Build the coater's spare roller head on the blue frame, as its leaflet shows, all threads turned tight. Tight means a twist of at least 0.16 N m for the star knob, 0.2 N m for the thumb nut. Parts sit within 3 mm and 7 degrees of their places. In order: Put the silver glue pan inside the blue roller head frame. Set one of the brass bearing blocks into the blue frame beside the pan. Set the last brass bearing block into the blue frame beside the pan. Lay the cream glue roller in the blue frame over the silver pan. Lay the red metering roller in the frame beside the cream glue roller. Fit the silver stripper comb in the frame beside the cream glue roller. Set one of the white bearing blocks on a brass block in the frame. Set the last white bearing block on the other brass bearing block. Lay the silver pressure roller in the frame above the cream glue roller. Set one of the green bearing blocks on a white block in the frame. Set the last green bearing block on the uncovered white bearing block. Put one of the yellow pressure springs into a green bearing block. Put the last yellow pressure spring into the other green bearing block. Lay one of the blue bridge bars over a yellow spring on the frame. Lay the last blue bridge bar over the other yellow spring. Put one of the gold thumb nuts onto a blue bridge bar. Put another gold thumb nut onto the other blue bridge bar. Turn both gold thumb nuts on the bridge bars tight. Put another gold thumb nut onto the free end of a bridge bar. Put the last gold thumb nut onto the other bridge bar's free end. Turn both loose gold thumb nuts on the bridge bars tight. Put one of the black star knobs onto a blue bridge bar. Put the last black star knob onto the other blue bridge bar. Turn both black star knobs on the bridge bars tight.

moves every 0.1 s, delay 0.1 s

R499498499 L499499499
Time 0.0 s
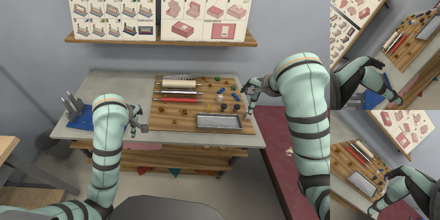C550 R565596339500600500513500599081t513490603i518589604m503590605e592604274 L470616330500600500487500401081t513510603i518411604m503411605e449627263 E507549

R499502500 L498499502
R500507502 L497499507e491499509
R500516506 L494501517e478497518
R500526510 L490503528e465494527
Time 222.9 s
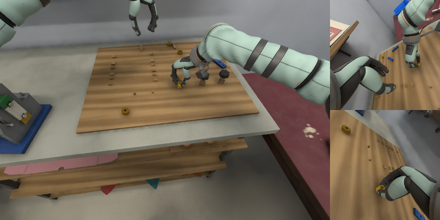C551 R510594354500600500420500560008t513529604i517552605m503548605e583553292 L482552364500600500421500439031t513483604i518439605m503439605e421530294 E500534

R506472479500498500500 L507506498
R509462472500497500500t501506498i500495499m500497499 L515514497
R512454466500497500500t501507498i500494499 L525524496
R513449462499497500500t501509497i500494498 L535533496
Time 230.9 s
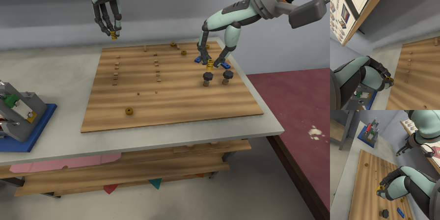C551 R520550321499600500414499551009t513528605i518551606m504548605e603527276 L460549357499600500586501450008t513473604i518453605m503451605e432507287 E500534

Rt500501500 Lt500499500i500501500 B507543553
B507551562
L498498498500500499500i500500499 B507556567
Rm501500500 B508558570
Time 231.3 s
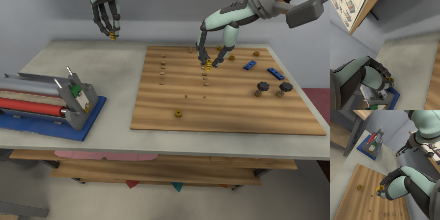C551 R520550321500600500414500551009t513528605i518551606m503548605e607527273 L460550357500600500586500450009t513474605i518452606m503451605e437507287 E500534

B508558571
Lt500499499 B507555569
Ri500500499 L500499498 B506551563
B506544554
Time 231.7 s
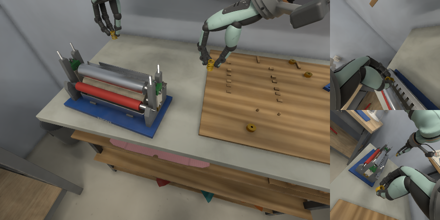C551 R521550321500600500414500551010t513528605i518551606m504548605e609527272 L461550356501600500586499450010t513474605i518452605m503451605e438506287 E500534

Lt500496499i499502500 B505534542
Lt501493498i499503499m501502499 B504523529
Lt501492498i499504499 B502512515
Li500504499m500503499
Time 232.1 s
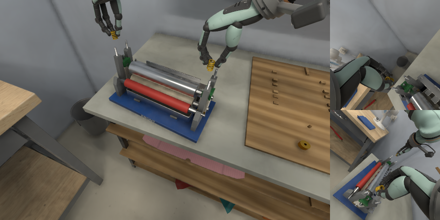C551 R522549321500600500414500551010t513528605i518552605m504548605e606527275 L462550356501600500586499450008t513473604i517452605m503451605e436507287 E500534

hold
Lt500494499
Lt500495499i500503499
Lt500496499i500502499
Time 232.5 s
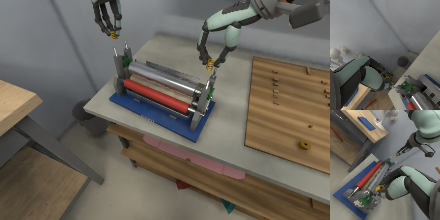C551 R521550321500600500414500551010t513528605i518552605m504548605e602527277 L461550357500600500586500450008t513472604i518453605m503451605e431507287 E500534

Lt500497499i500501500m501502499
hold
Lt499498499
hold
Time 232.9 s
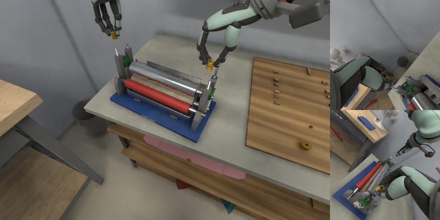C551 R521550321500600500414500551010t513528605i518552605m504548605e603527276 L461550357500600500586500450009t513473604i518452606m504451605e432507287 E500534

Lt499499500i500501500
R500502499 L500502499t500499500
R502507499 L502507499t500497499
R505514500 L504514499t500497499m500501499
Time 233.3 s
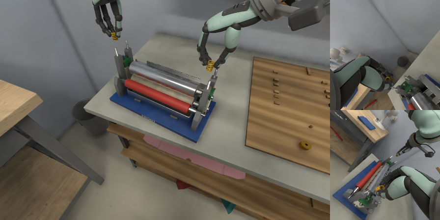C551 R521551321500600500414500551010t513528605i518552605m504548605e603527276 L461551357501600500586500450010t512474604i518453606m504451605e432507287 E500534

R507521500500499500500 L506521499t500498500
R506521500 L506520499
R504515499 L503514499500499500500t500497500
R502508499 L501508498t501497499
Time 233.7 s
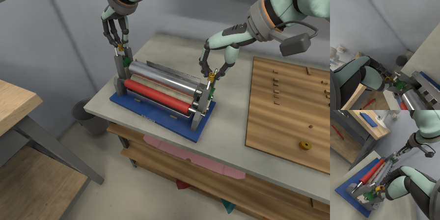C551 R524559321500600500413500550010t513528605i518552605m504548605e606532275 L464559357500600500587500450010t512474605i518452606m504451605e433510289 E500534

Lt501498499m500501500
hold
Lt500499500
R499499499
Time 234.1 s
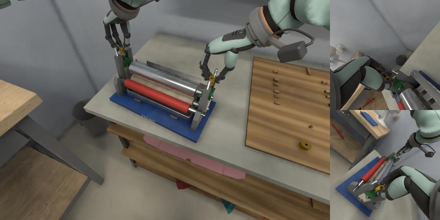C551 R525561322500600500413500550010t513528605i518552605m504548605e607533275 L464561357500600500587500450009t513474604i518452606m504451605e434511289 E500534

Lt500498500
hold
L498498499
Lt500499500
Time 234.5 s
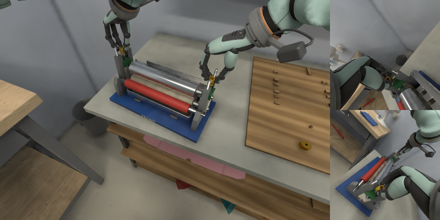C551 R524561322500600500413500550010t513528605i518552605m504548605e607533275 L464561357500600500587500450009t513474605i518452606m504451605e434511289 E500534

hold
hold
R499500499 L499499499
R499503499 L499500499500501501500
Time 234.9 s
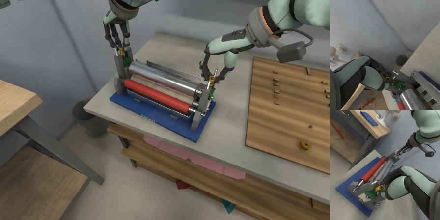C551 R524561322500600500413500550010t513528605i518552605m504548605e607533275 L464561357500600500587500450010t513474605i518452606m504451605e433511289 E500534

R500506499 L500504499
R500508498 L500507499
R499507499 L499507499
R499505499 L499506499i500500499
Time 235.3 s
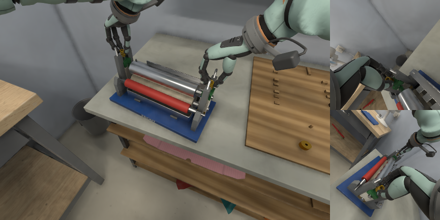C551 R525565321500600500413500550010t513528605i518552605m504548605e607535275 L464564357499600500586500450010t513474605i518452606m504451605e434512290 E500534

hold
L499500498
hold
hold
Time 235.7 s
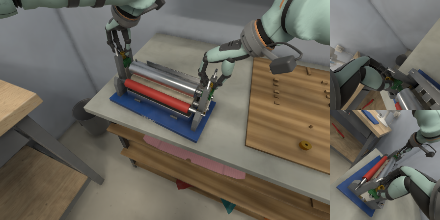C551 R524566321500600500413500550010t513528605i518552605m504548605e607535275 L464565357499600500586500450010t513474605i518452605m504451605e433513290 E500534

R499499499
Rt500501500 Lt500499500m500501500
Rt500499500i500501500m500501500 Lt500501500i500499500m500499500
Rt500498500i500502500m500502500 Lt500502500i500498500m500498500
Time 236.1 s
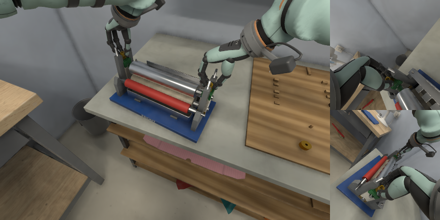C551 R524566321500600500413500550010t513528605i518552605m504548605e607535275 L464565357499600500586500450010t513474605i518452605m504451605e433513290 E500534

Rt500497500i500503500m500503500 Lt500503500i500497500m500497500
Rt500497500i500503500m500503500 Lt500503500i500497500m500497500
Rt500494500i500506500m500508500 Lt500505500i500494500m500494500
Rt500496500i500504501 Lt500503500i500494501
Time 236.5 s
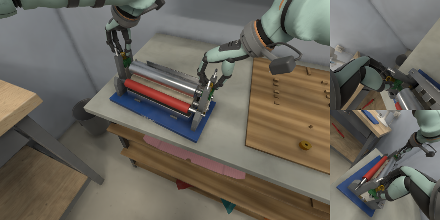C551 R524566321500600500413500550016t512525605i518555605m504551605e607535275 L464565357499600500586500450016t513477605i518449605m504448605e433513290 E500534

Ri500502501m500505500 Lt500501500
Ri500499500 Li500497500
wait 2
R500498499 L499498499
R500495499 L499496499
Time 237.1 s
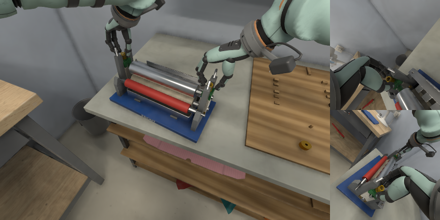C551 R524566321500600500413500550023t512521605i518557605m504557605e607535275 L464565357499600500586500450023t513479605i518443605m504443605e433513290 E500534

R499491499 L499493499501502500500
R499484499 L499490498501509500500
R500477499 L499487498500517500500
R503471501501501499500 L499482498500526500500
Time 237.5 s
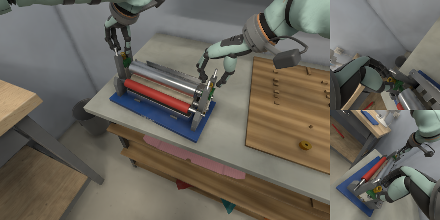C551 R525563322500600500413500550023t512521605i518557605m504557605e607534275 L464563357499600500583501444023t513479605i518443605m504443605e431512289 E500534

R509469505501503499500 L499478499500534499500
R519477511500505500500 L501477501499540499500
R529488517500506500500 L504478503500544500500
R540496524500508500500 L510484508500546500500
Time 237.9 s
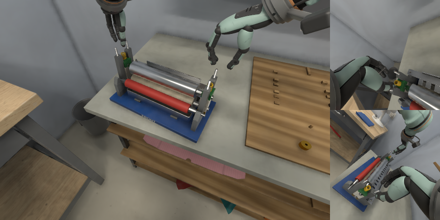C551 R530551325500600500415500553023t512521605i518557605m504557605e607529273 L464555358500600500547500412023t513479605i518443605m504443605e418513287 E500534

R548500528500510500500 L515491513500546499500
R553501531500511499500 L520497516500544499500
R553501531501511499500 L522501518500541499500
R552501531501511499500 L520503516500535499500
